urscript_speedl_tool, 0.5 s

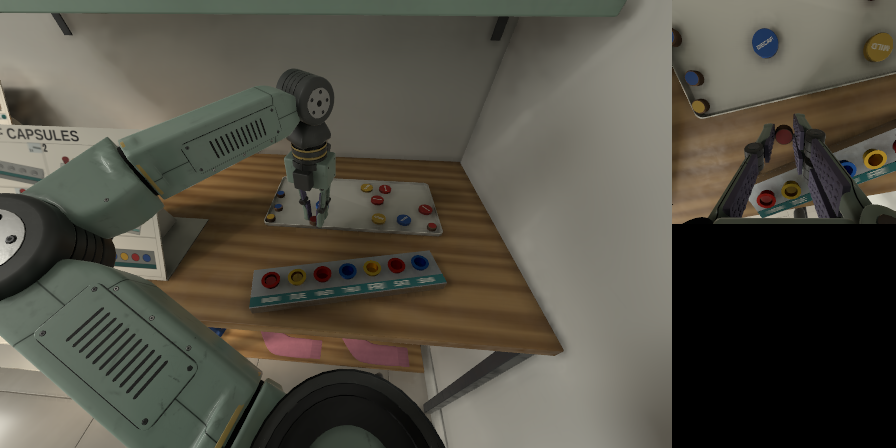R -48 367 407, 0 100 1, 95 0 -32, 22. Base. Head 6 45. Camera 1248, 0 70 71, 100 0 0

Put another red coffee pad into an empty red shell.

speedl(in_tool([-0.096, 0.060, 0.000, -0.01, -0.01, 0.96]), a=5)
rq_move(255)
set_base([0.000, 0.000, 0.000])
set_head([0.00, 0.00])
